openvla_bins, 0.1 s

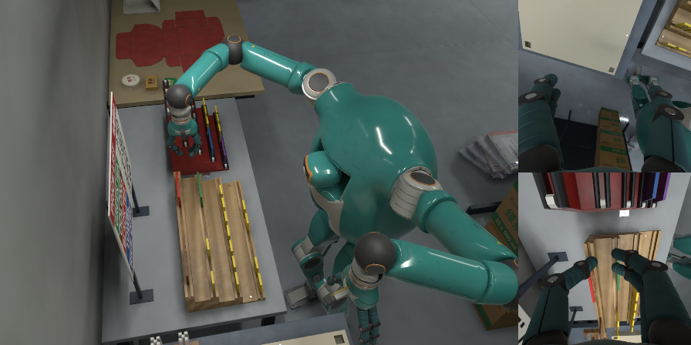R -242 -69 1508, -3 65 76, 98 -11 14, 19, tips 0 -19 146, 12 17 146, -12 17 146. L 194 295 982, -4 66 75, -42 -69 58, 126, tips 0 75 145, 12 -74 147, -12 -74 147. Base. Camera 2083, 4 -65 -76

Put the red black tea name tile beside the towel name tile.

123 141 118 128 128 128 39 128 128 128 128 128 128 128 128 128 128 128 128 128 128 128 255 128 128 128 128 128 128 128 128 128 128 128 128
